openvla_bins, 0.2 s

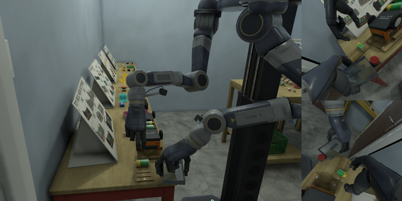R -39 156 813, -3 87 49, 5 49 -87, 51, tips 15 13 124, 24 80 125, 6 80 126, -10 40 66, -22 39 59. L 80 251 745, -2 94 34, 100 3 -3, 68, tips 14 -6 124, 23 -88 126, 6 -88 125, -10 -43 56, -22 -42 51. Base. Camera 530, 2 -94 -34

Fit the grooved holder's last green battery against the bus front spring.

127 155 130 129 115 123 137 128 128 128 128 128 128 128 128 128 128 128 128 128 128 128 128 128 128 128 128 128 140 128 128 128 128 128 128 128 128 128 128 128 128 128 128 128 128 128 128
